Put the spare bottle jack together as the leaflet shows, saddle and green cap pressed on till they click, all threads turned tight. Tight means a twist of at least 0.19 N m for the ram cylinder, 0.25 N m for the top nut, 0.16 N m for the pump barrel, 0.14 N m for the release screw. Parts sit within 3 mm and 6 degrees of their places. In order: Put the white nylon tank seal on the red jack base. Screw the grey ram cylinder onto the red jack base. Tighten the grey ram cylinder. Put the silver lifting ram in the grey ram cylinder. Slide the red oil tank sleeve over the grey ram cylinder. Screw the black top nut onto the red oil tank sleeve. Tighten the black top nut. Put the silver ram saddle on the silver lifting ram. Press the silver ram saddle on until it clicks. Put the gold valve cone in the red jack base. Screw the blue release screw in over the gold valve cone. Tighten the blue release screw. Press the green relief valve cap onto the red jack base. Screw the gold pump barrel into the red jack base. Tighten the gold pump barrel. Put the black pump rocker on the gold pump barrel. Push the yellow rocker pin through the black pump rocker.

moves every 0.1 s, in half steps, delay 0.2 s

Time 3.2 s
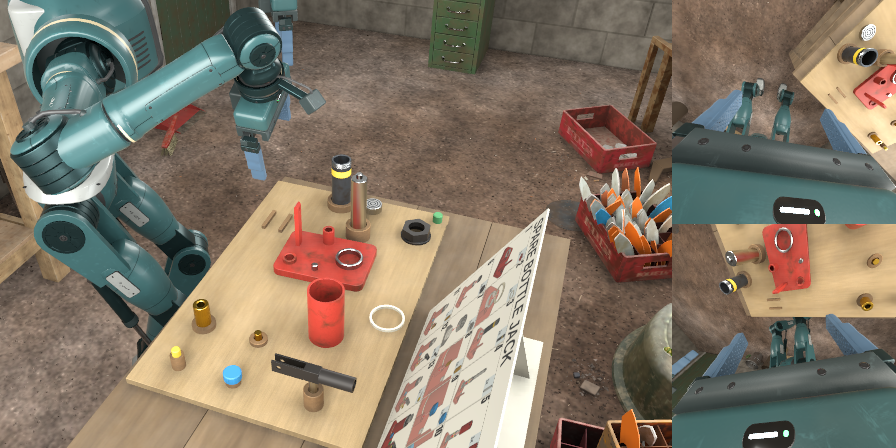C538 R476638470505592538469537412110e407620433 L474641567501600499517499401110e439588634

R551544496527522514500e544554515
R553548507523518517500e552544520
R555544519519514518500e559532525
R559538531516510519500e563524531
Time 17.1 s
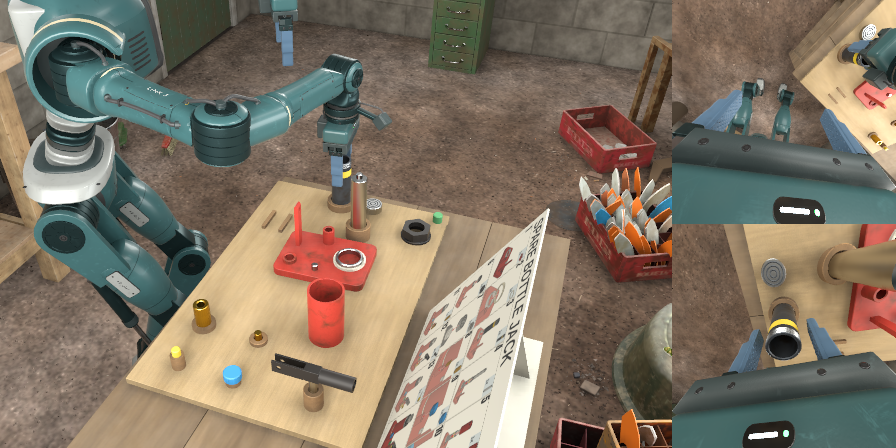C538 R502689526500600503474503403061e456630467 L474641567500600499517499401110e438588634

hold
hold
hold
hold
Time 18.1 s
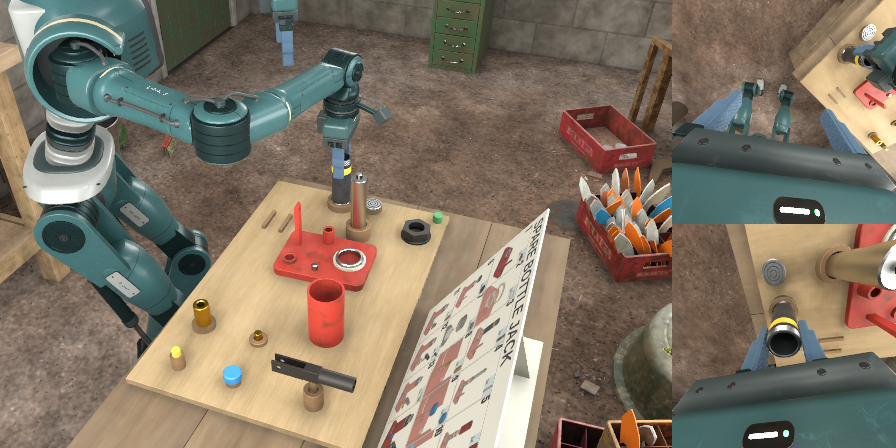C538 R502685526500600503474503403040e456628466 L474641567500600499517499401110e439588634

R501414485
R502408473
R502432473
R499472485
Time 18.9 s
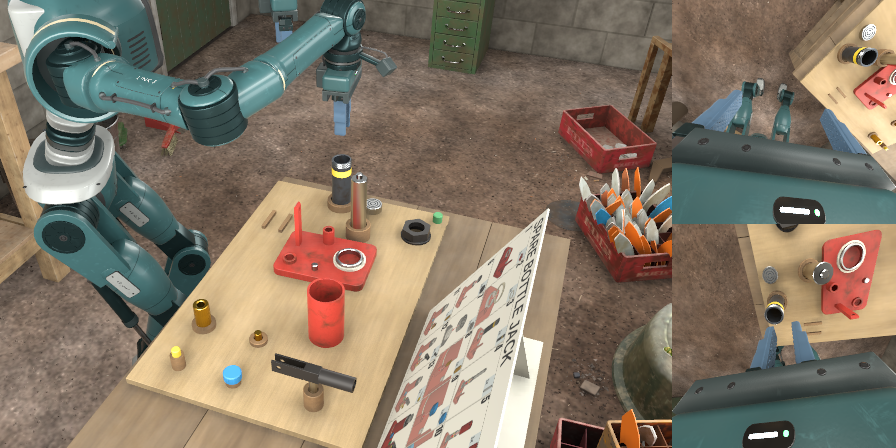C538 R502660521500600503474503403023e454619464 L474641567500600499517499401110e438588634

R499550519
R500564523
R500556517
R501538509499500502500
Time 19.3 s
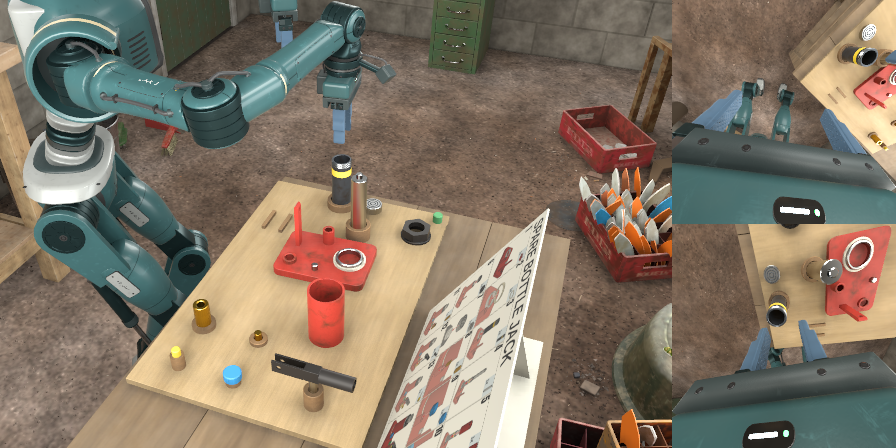C538 R502664523500600503474503403040e455621465 L474641567500600499517499401110e438588634

R500520504
hold
hold
hold
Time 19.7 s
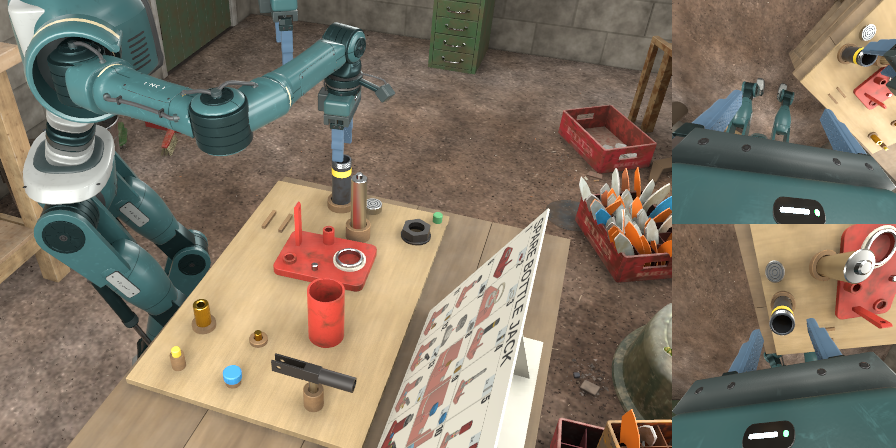C538 R502675526499600502474502403062e456625467 L474641567500600499517499401110e438588634

hold
R499508502501500498500
R499518504
R499532504
R499542502
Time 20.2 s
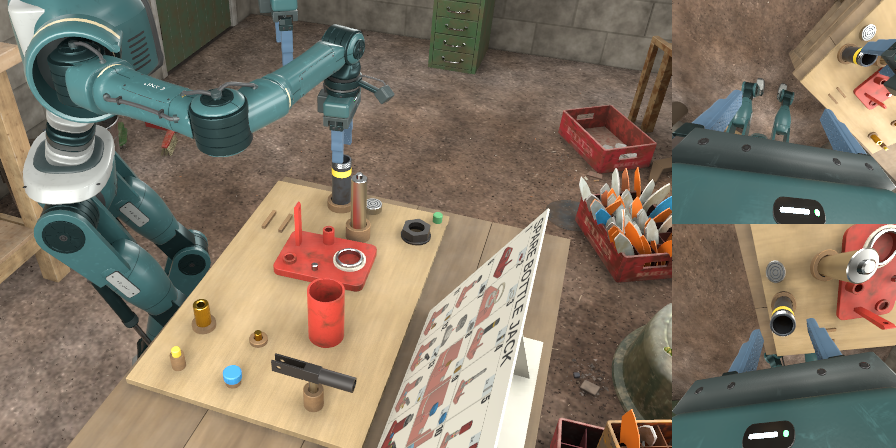C538 R502675526500600503474502403062e456625467 L474641567500600499517499401110e438588634

R500546500
R501544498
R500534500
R500522500
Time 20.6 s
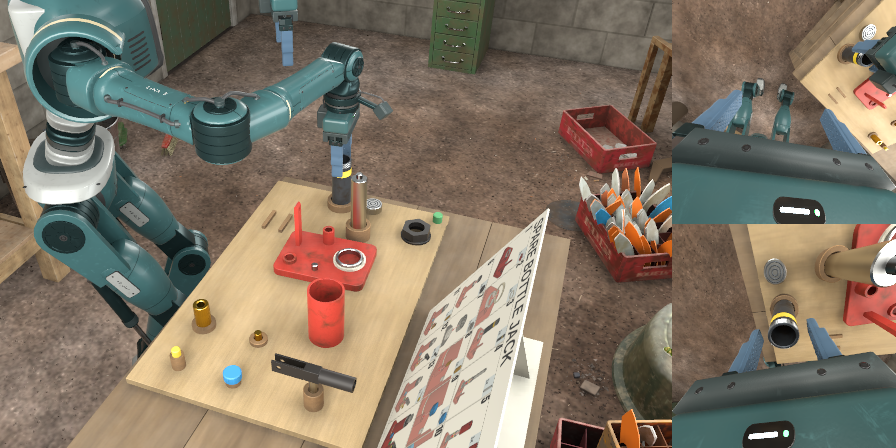C538 R502685527500600503474502403062e456629467 L474641567500600499517499401110e438588634

hold
R500502500
R500500500500500500461
hold
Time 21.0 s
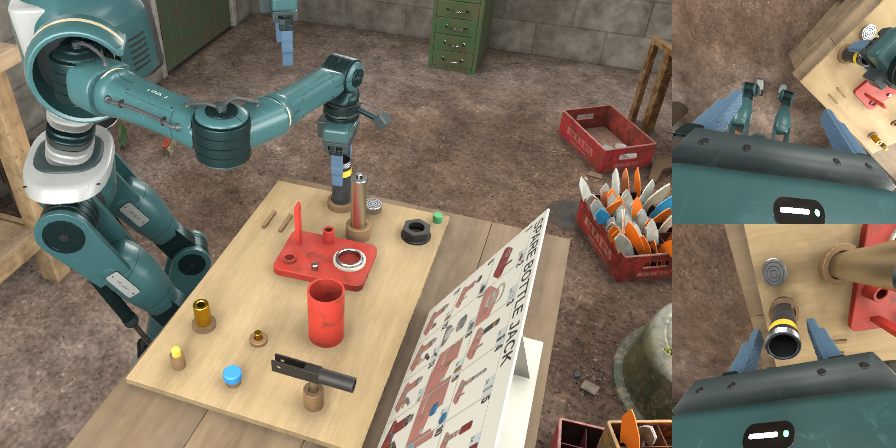C538 R502689527500600503474502403062e456631467 L474641567500600499517499401110e438588634

hold
hold
hold
hold
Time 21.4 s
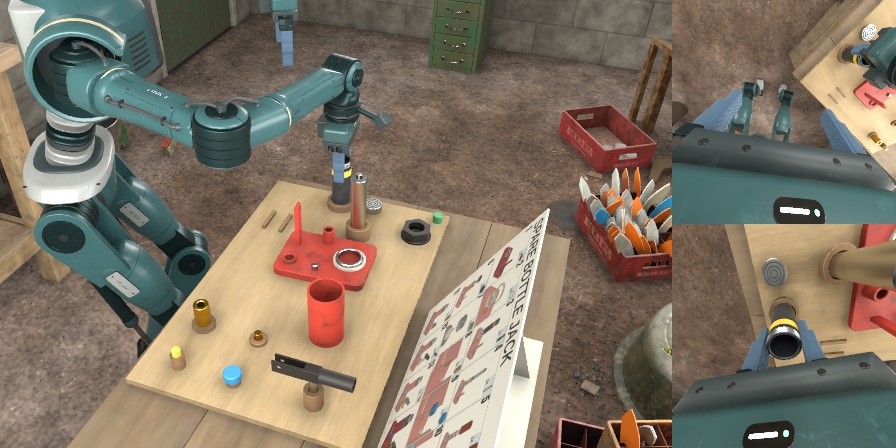C538 R502689527500600503474503403038e456631467 L474641567500600499517499401110e438588634

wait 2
R500490500
R500478500
R500460500
R500448500
R501432498
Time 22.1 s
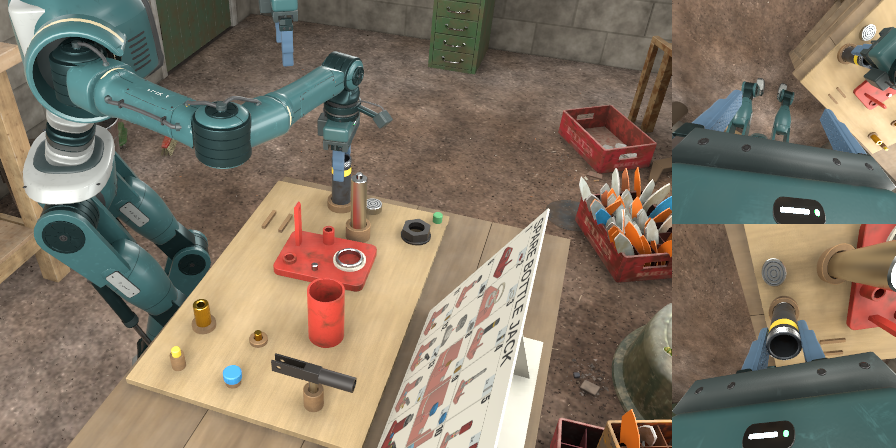C538 R502687527500600503474502403038e456630467 L474641567500600499517499401110e438588634

R500422496
R501408485
R502404473e491456490
R503408454
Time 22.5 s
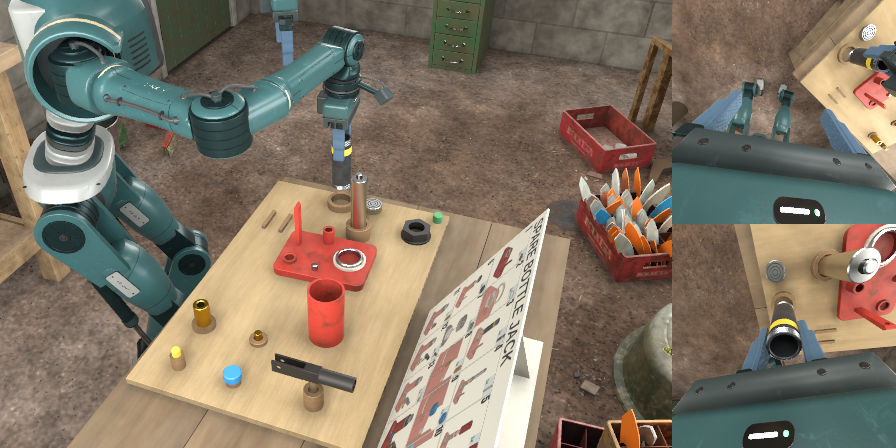C538 R502674526500600503474503403038e456625467 L474641567500600499517499401110e438588634

R503418435
R505438419
R507458409
R506480400
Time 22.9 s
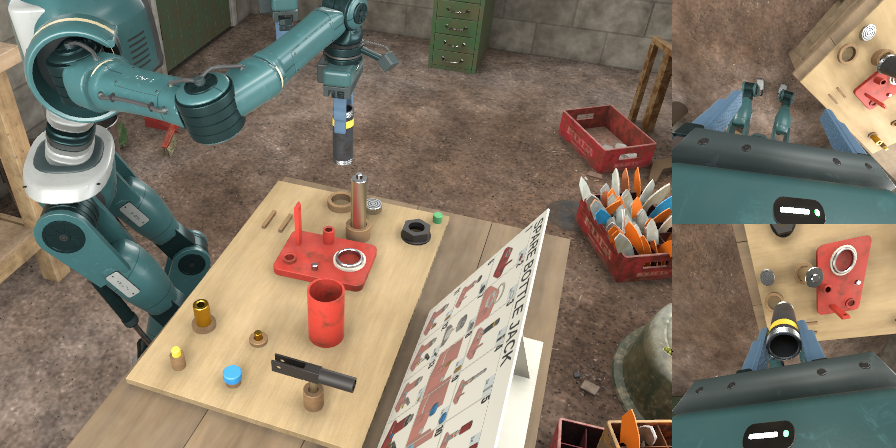C538 R503654516500600503474503403038e453617463 L474641567500600499517499401110e439588634

R505498397
R505524403
R507546415
R505570431
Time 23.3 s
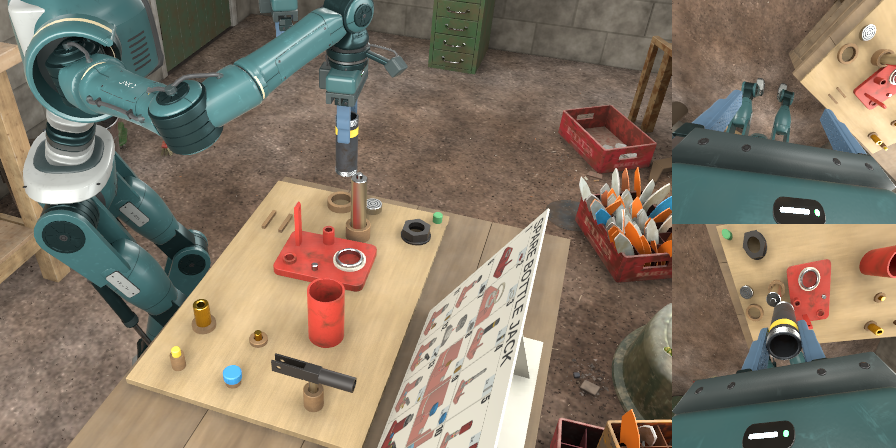C538 R504650495501600503475503403038e445617454 L474641567500600499517499401110e439588634

R503584452
R501592470500498500500
R500586483
R498566493
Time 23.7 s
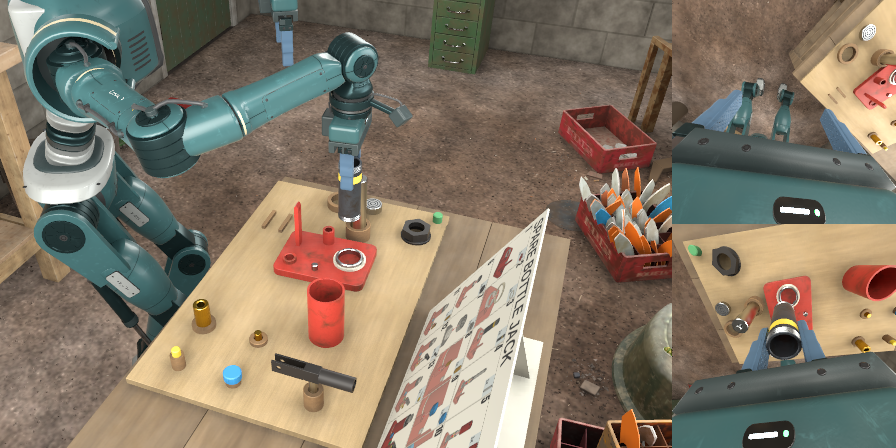C538 R505664480501600502474502403038e439623448 L474641567500600499517499401110e439588634

R501540498
R500516500
hold
hold
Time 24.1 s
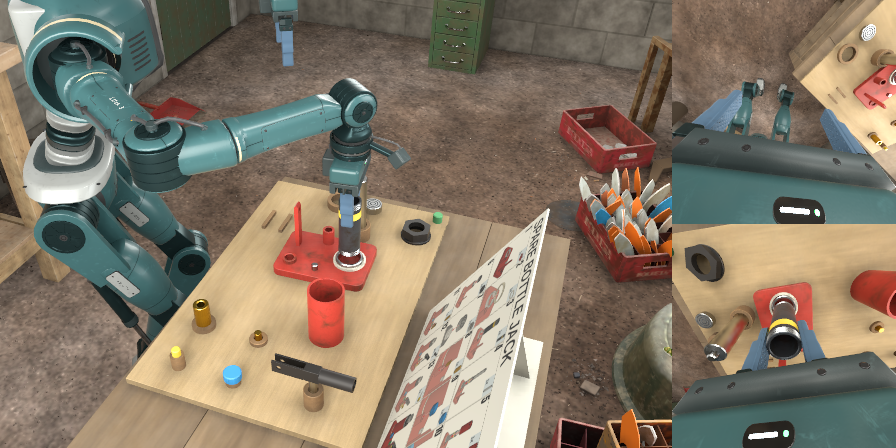C538 R505679477501600502475502403038e437627446 L474641567500600499517499401110e439588634

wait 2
R500502500
R500508500498502499500e501494498
R499514502
R499514502
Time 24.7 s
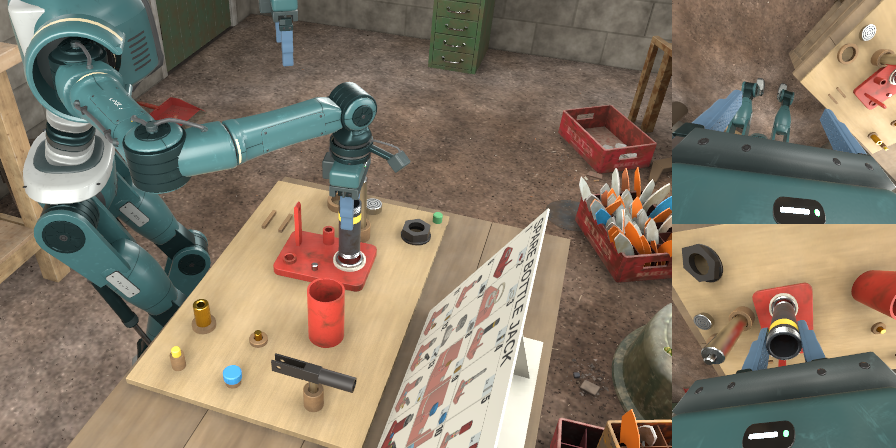C538 R505680477501600502475502403038e437627446 L474641567500600499517499401110e439588634

R500514500
R500508500
R500502500
hold
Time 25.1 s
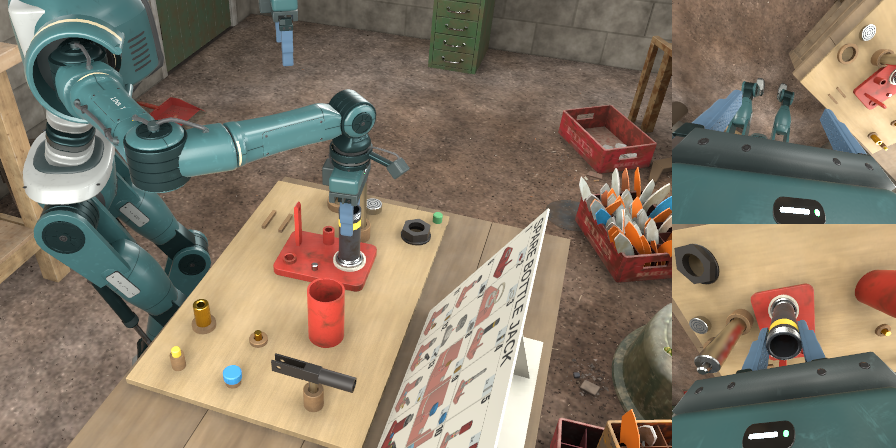C538 R505684477501600501474502403038e437627446 L474641567500600499517499401110e438588634

hold
R500502500500534500500
R500502500500572500500
R500502500500596500500
R500502500500608500500
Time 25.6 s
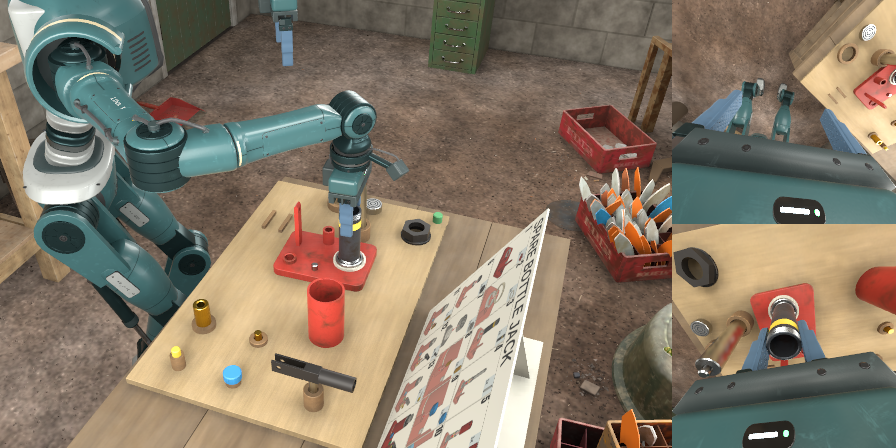C538 R505684477501600501465502406038e437628446 L474641567501600499517499401110e438588634

R500502500501616498500
R500502500501616498500
R500502500501614498500e499494497
R500502500501614498500
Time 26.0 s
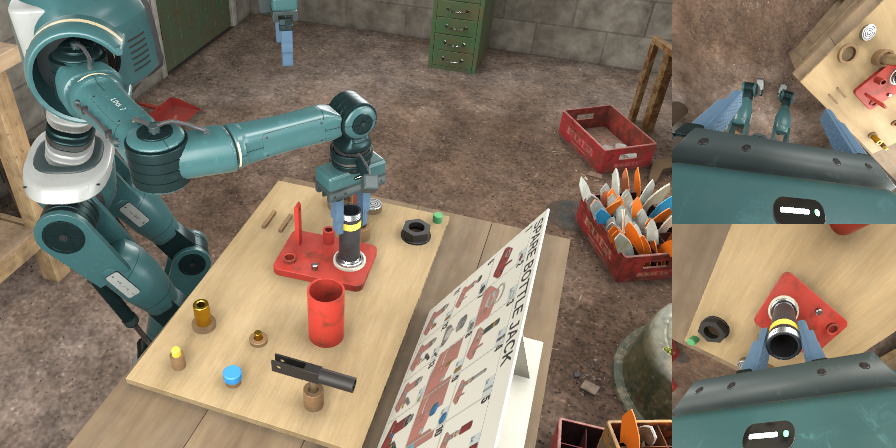C538 R505684477501600501409501458038e437628446 L474641567500600499517499401110e438588634

R500502500501616498500
R500500500501616498500
R500500500501616498500
R502500501501616498500
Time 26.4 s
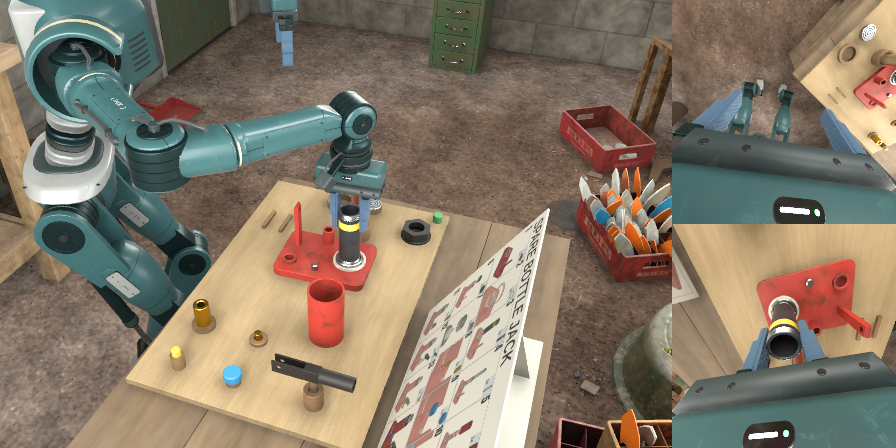C538 R505684477501600502409500541038e437628446 L474641567500600499517499401110e438588634

R500500500501614498500
R500500500501616498500e499494497
R500500500501616498500
R500500500501616498500
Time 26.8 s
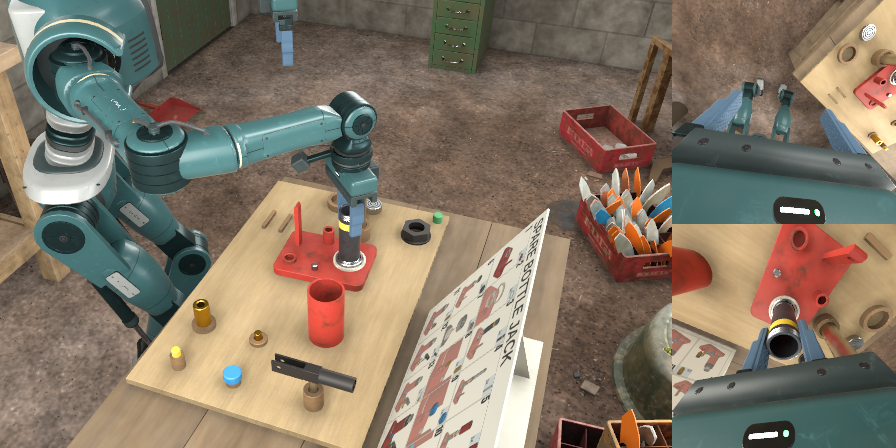C538 R505684477501600502472498596038e437628446 L474641567500600499517499401110e438588634

R500500500500616500500
R500500500500616500500
R500500500500616500500
R500500500500614500500
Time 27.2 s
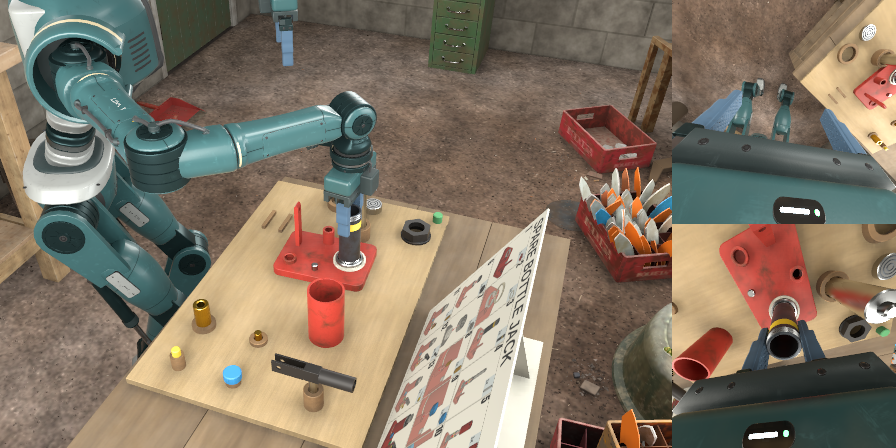C538 R505684477501600502555498584038e437628446 L474641567500600499517499401110e438588634

R500500500500616500500
R500500500500616500500e502496501
R500498500500616500500
R500498500500612500500
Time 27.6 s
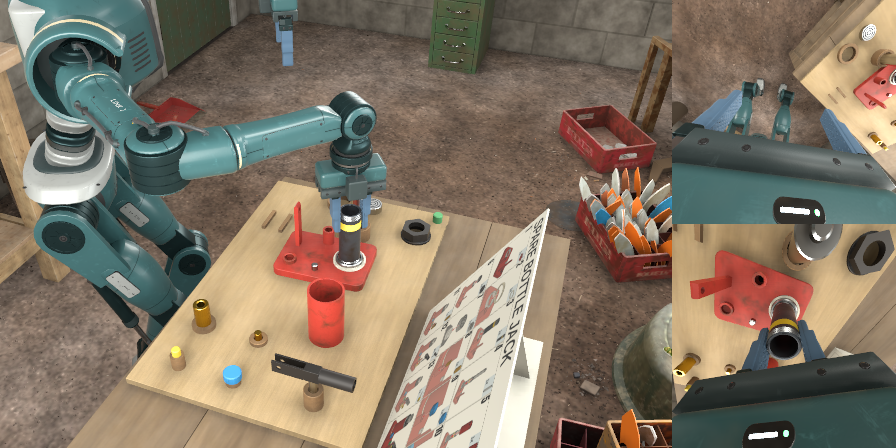C538 R505684477501600502599499513038e437629446 L474641567500600499517499401110e438588634

R500498500500592500500
R500498500500566500500
R500498500500536500500
hold
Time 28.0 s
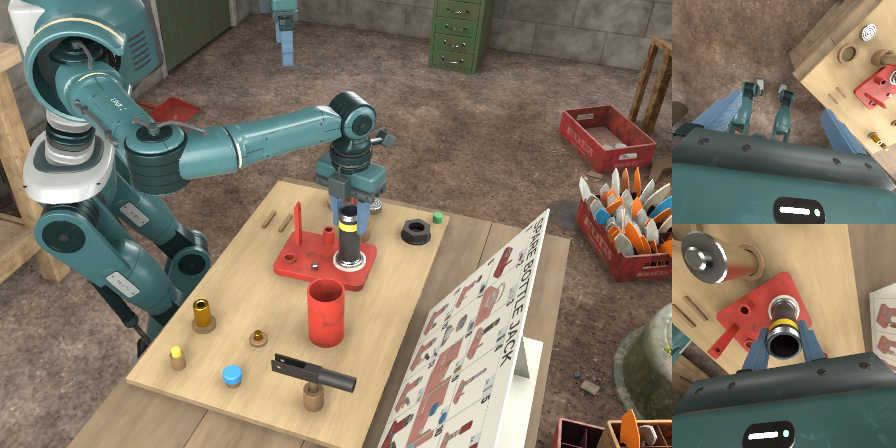C538 R505684477501600502579500438038e437628446 L474641567500600499517499401110e439588634

hold
R500500500500500500510
R500500500500500500509
hold
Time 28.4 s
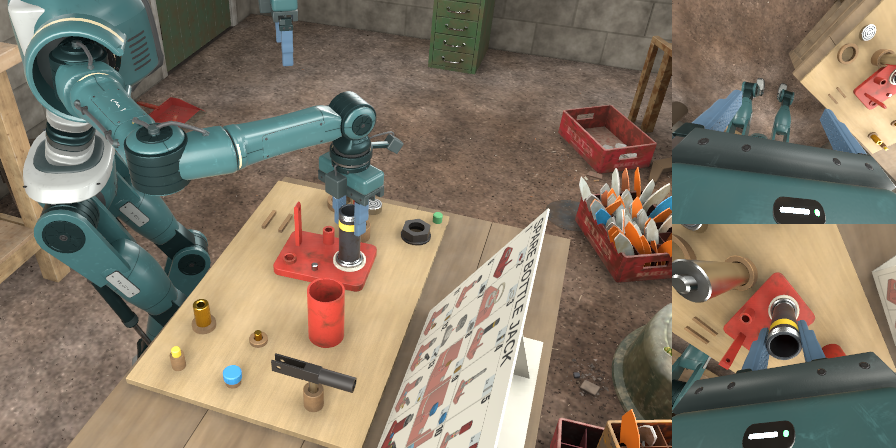C538 R505684477501600502568500427038e437629446 L474641567500600499517499401110e439588634

hold
R500502500500494500500
R500500500500464500500
R500500500500432500500
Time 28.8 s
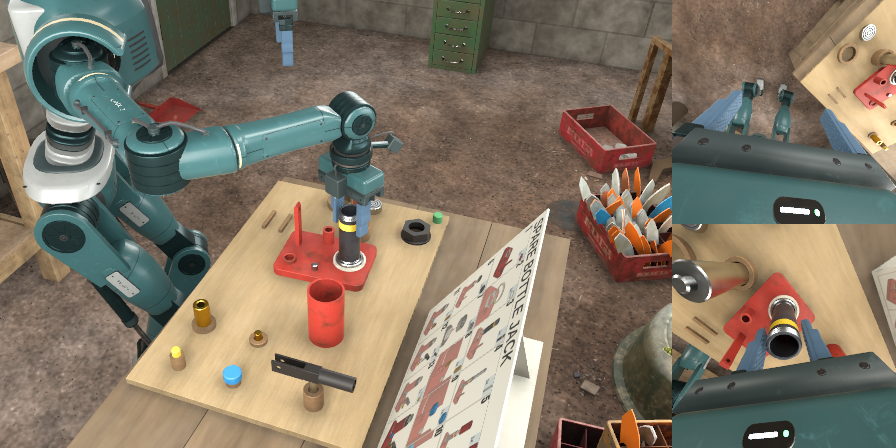C538 R505684477501600502568500427047e437629446 L474641567500600499517499401110e439587634

R500500500500408500500e502496501
R500500500498396499500
R500500500498390499500
R498500499500388500500
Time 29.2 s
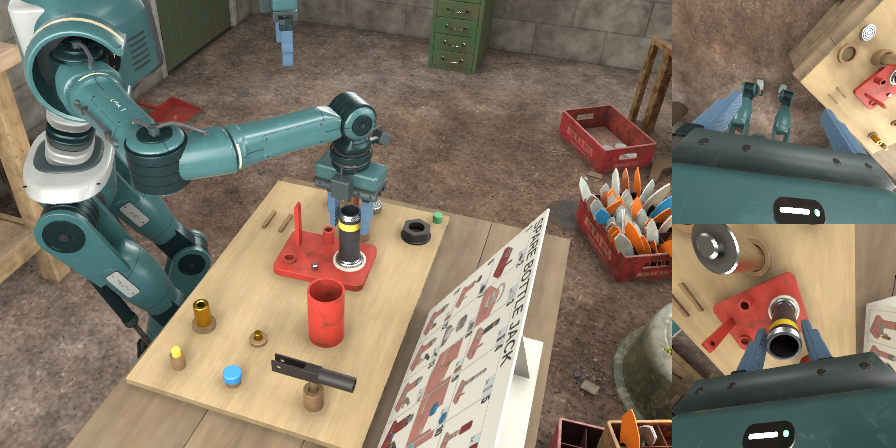C538 R505684477501600502593500463047e437628446 L474641567500600499517499401110e439587634

R500500500500390500500
R500500500500388500500
R500500500500386500500e501492498
R500500500500388500500
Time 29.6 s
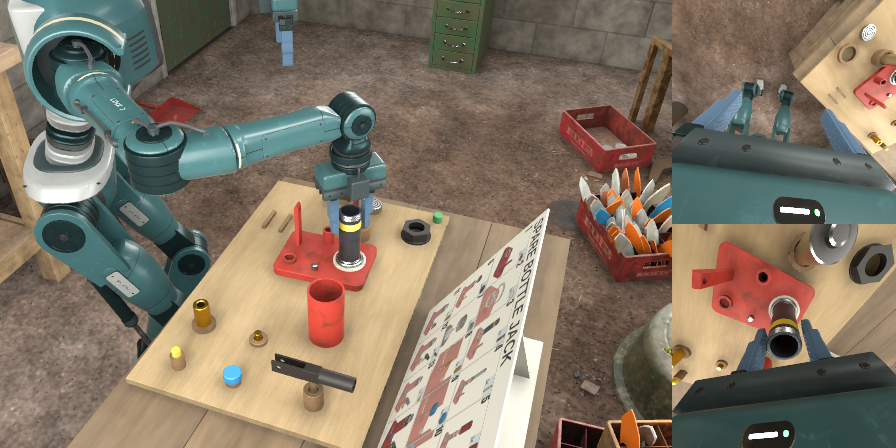C538 R505684477501600502590498543047e436629446 L474641567500600499517499401110e439587634

R500498500500388500500
R500500500498390499500
R501500498498390499500
R501500498500388500500
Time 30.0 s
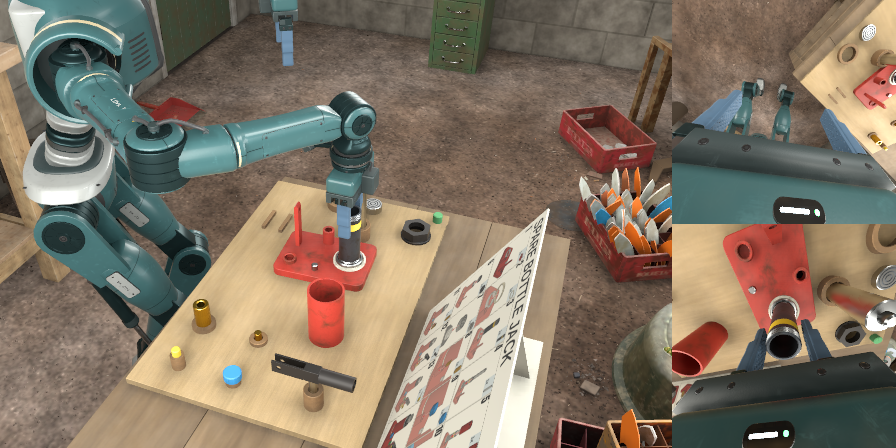C538 R505684477501600502527498596047e437628446 L474641567501600499517499401110e438588634

R500500500500388500500
R500500500500388500500
R500500500500388500500e502496501
R500500500500388500500
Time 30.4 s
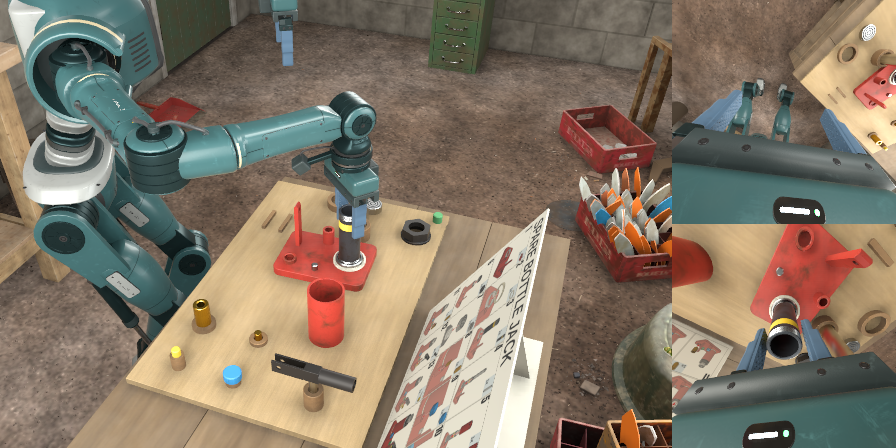C538 R505684477502600502448499585047e437628446 L474641567501600499517499401110e438588634

R500500500500388500500
R500502500500388500500
R500500500500388500500
R500500500498392499500
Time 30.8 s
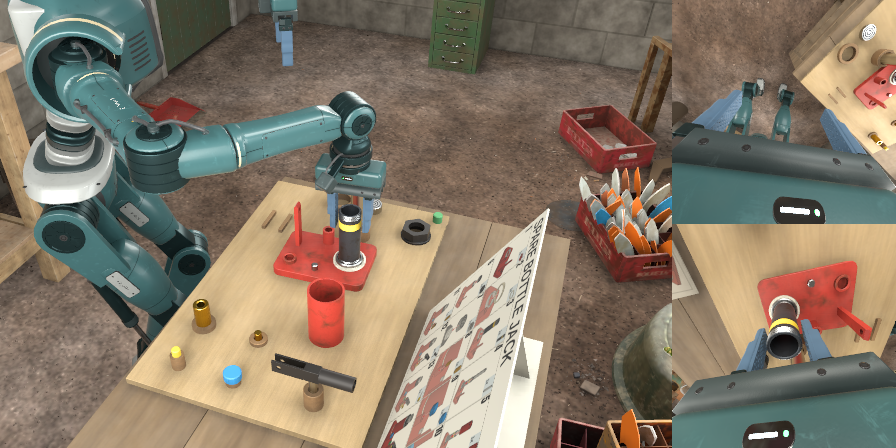C538 R505684477501600502402501518047e437628446 L474641567500600499517499401110e439588634

R500500500498412499500
R500500500500438500476e502494501
R500500500500466500500
hold
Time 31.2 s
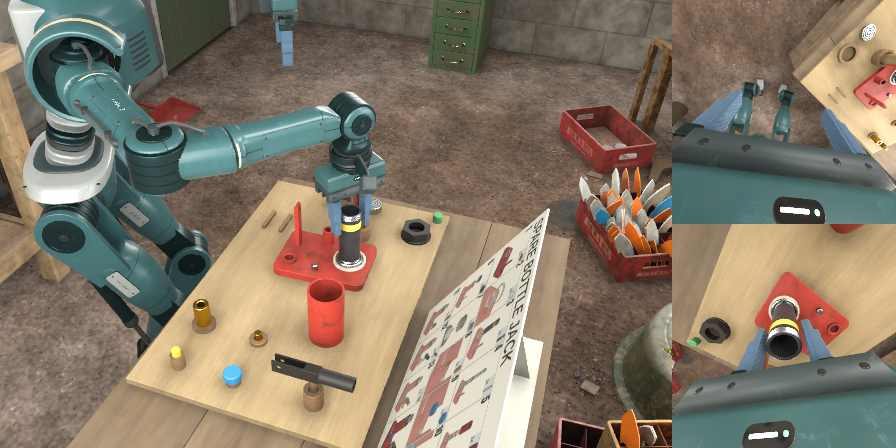C538 R505684477502600501416502445047e437628446 L474641567500600499517499401110e439588634

hold
R500500500500506500500
R500500500500534500500
R500500500500568500500
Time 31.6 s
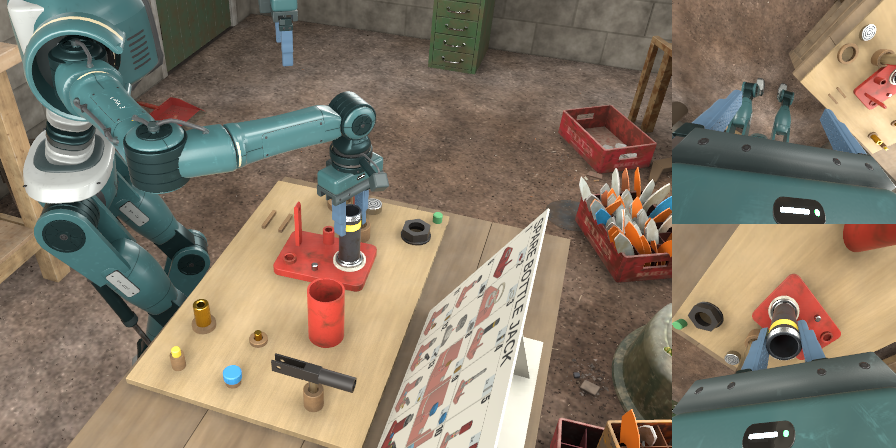C538 R505684477502600501426502433038e437628446 L474641567500600499517499401110e439587634

R500500500500592500500
R500500500502604501500
R500500500502610501500
R500500500500612500500
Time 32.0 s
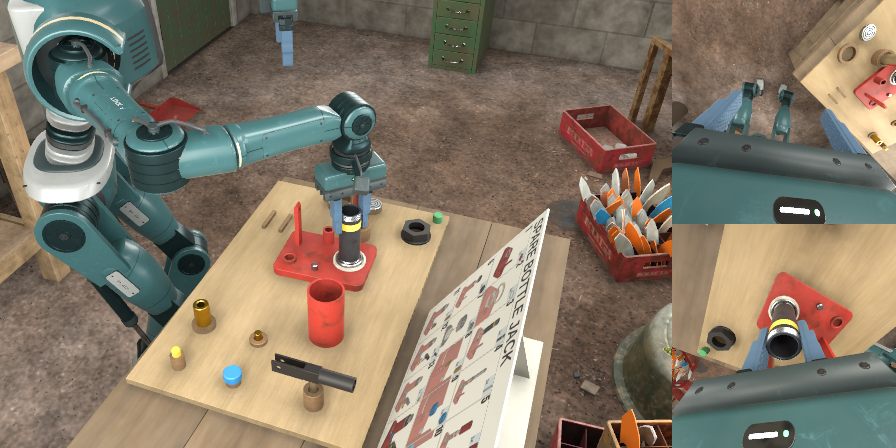C538 R505684477501600501404502472038e437628446 L474641567500600499517499401110e439587634

R500500500500614500500e499494497
R500500500501612498500
R500500500501612498500
R502500501501610498500
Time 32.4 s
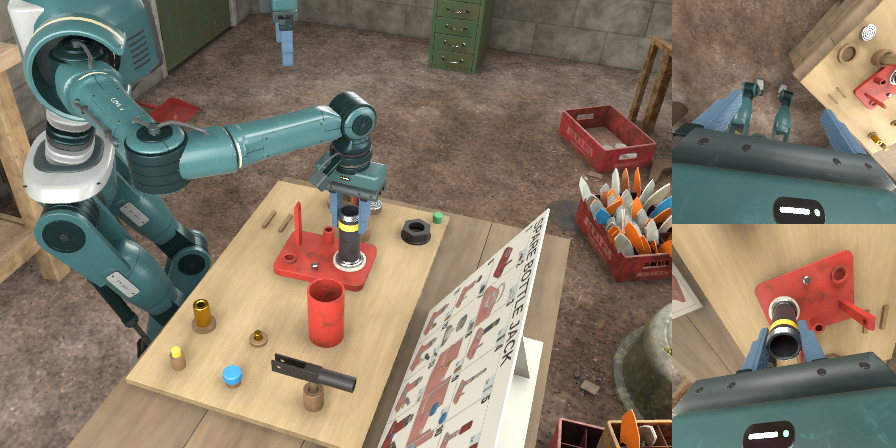C538 R505684477501600501414500551038e437628446 L474641567501600499517499401110e439588634

R502500501501612498500
R502500501501612498500
R502500501501612498500
R502500501501612498500e499492497
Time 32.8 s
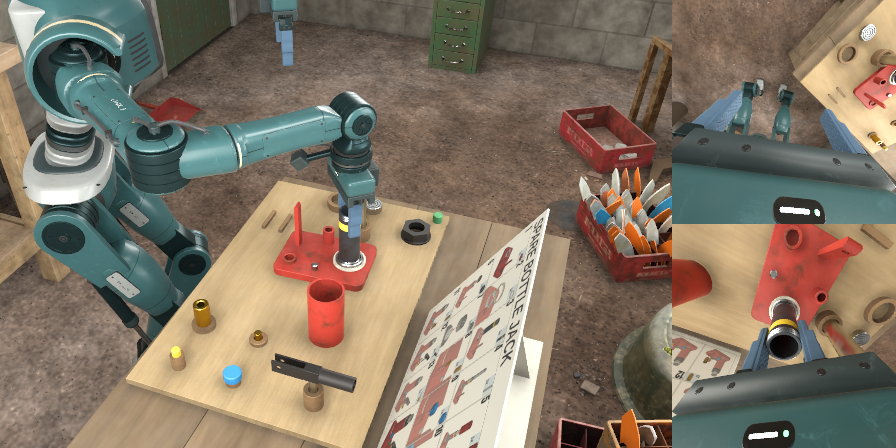C538 R505684477501600501481499598038e437628446 L474641567501600499517499401110e438588634

R502500501501612498500
R502500501501614498500
R501500498499612497500
R501500498499612497500
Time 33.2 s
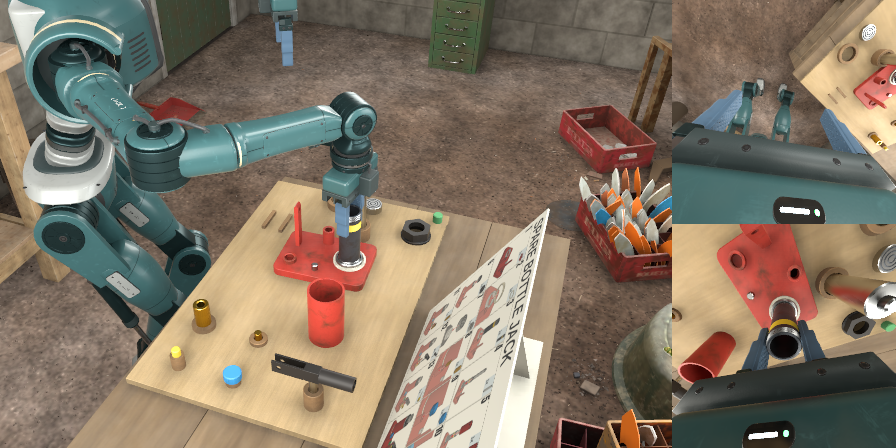C538 R505684477501600502560498580038e437628446 L474641567500600499517499401110e438588634

R501500498501612498500
R500500500501614498500
R500500500500612500500
R500500500500608500500
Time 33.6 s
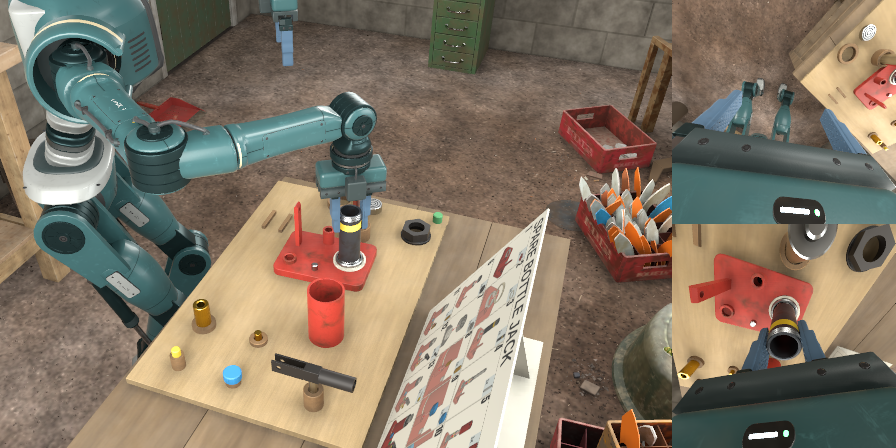C538 R505684477501600502600499509038e437628446 L474641567500600499517499401110e438588634

R500500500498588499500e500496500
R500500500498562499500
R500500500498534499500
hold
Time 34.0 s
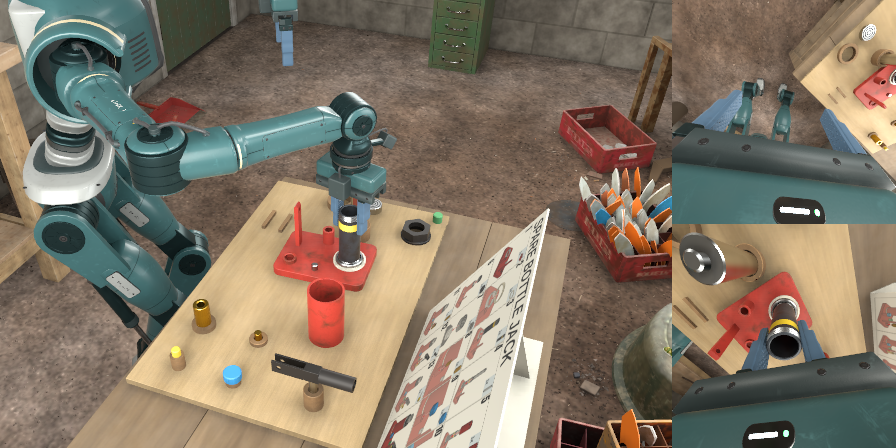C538 R505684477501600502578500438038e437628446 L474641567500600499517499401110e438588634

hold
R500500500498500499510
R500500500498500499509
hold
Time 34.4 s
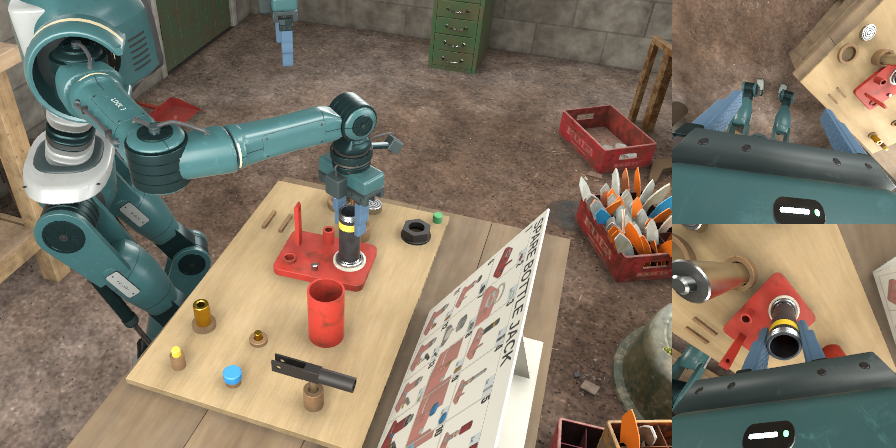C538 R505684477501600502568501427038e437628446 L474641567500600499517499401110e439588634

hold
R500500500500494500500
R500500500500466500500
R500500500500432500500
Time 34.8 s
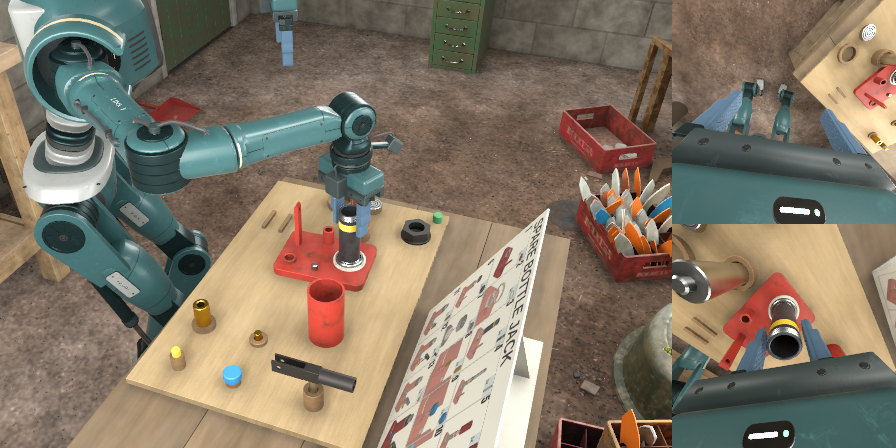C538 R505684477501600501568500427047e437628446 L474641567500600499517499401110e438588634

R500500500500406500500
R500500500500394500500
R498500499500390500500
R498500499500390500500e501492498
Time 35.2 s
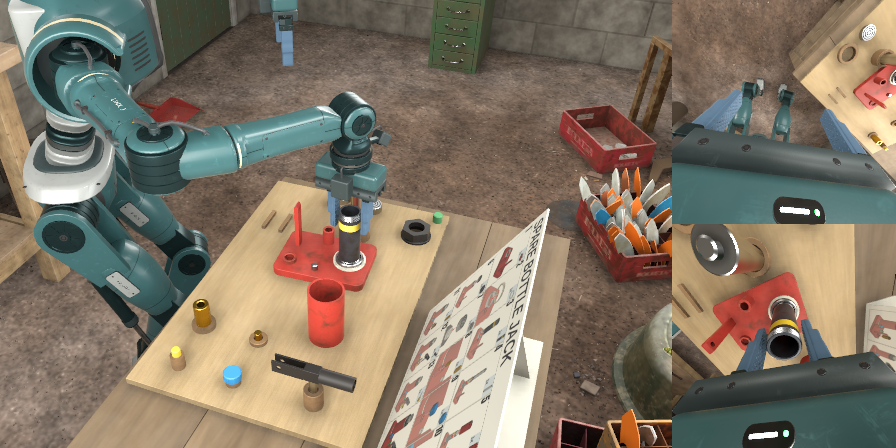C538 R505684478501600502593499463047e437628446 L474641567500600499517499401110e438588634

R500500500500388500500
R503500499500386500500
R501500498498388499500
R500500500498388499500
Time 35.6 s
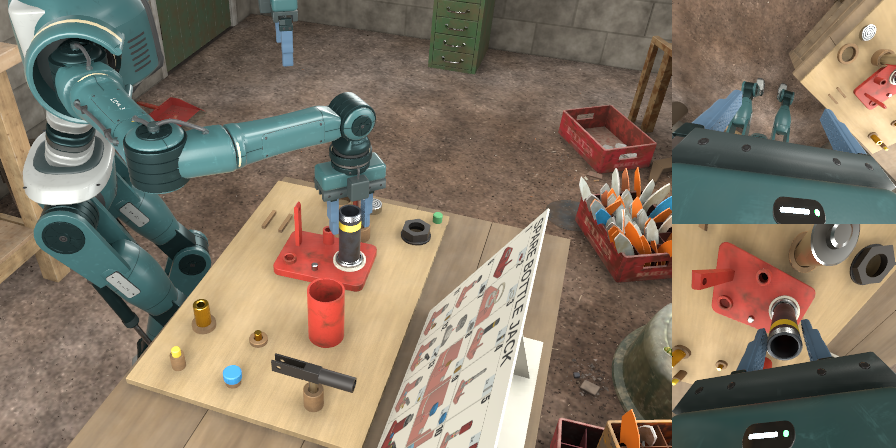C538 R505684478501600502594498534047e437628446 L474641567500600499517499401110e438588634

R500500500500388500500
R500500500500390500500
R500500500500390500500
R500500500500388500500e502496501
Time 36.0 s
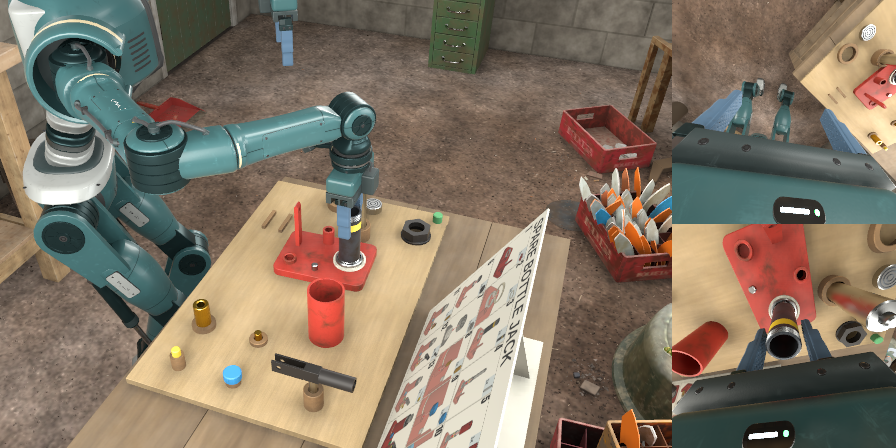C538 R505684477501600502527498596047e437628446 L474641567501600499517499401110e438588634

R500500500500386500500
R500500500500388500500
R500502500498388499500
R500500500498388499500
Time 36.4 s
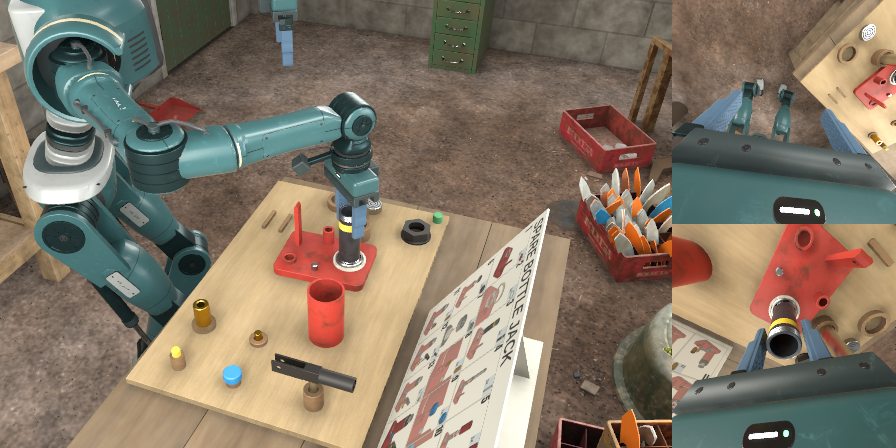C538 R505684477501600502447499585047e437628446 L474641567500600499517499401110e438588634

R500500500500388500500
R500500500500388500500e501492498
R500500500500388500500
R500498500500392500500
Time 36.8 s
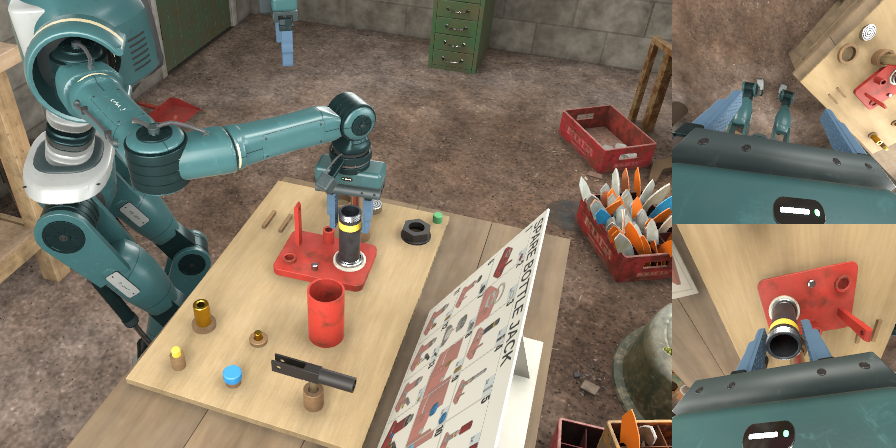C538 R505684477502600502402501517047e437629446 L474641567500600499517499401110e438588634

R500500500499414502500
R500500500500438500476
R500500500500468500500
hold
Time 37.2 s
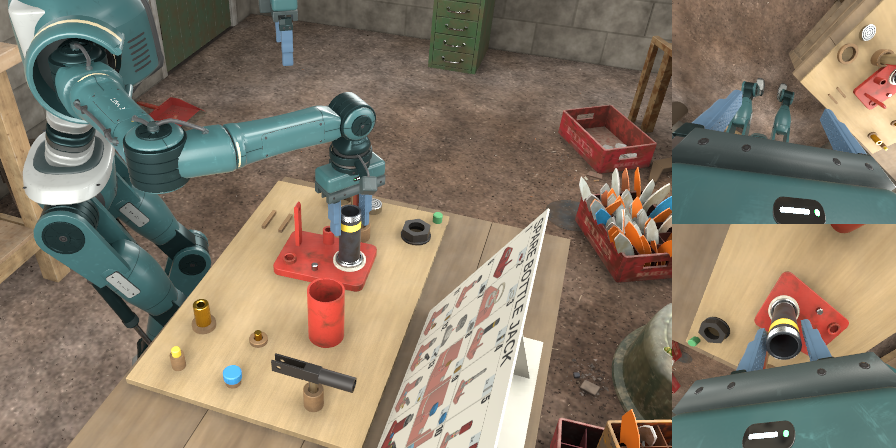C538 R505684477501600502417502444047e437628446 L474641567501600499517499401110e438588634

hold
R500500500500506500500
R500500500500534500500
R500500500500566500500
